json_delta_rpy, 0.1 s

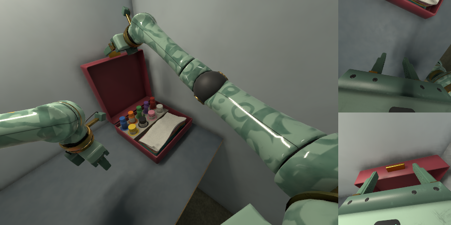R 793 -93 395, 79 41 -46, 46 -89 -1, 95. L 436 75 162, 5 -7 -100, -83 -55 0, 46. Camera 150 -36 565, 68 -32 -66, -43 -90 0

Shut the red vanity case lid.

{}
